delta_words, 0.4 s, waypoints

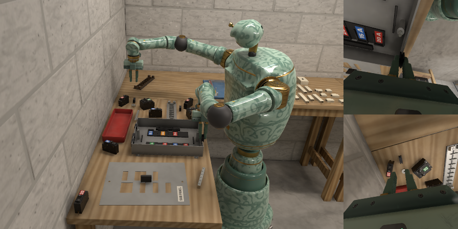R -203 647 1643, -1 100 -1, 100 1 -3, 24. L 176 727 1156, 0 94 -34, 100 0 -1, 11. Base. Camera 1661, 2 47 88, 100 -4 0

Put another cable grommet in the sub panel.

R left 1 down 1 away 1 tipaway 0 L down 11 near 1 tipaway 6 close 11 B500500500
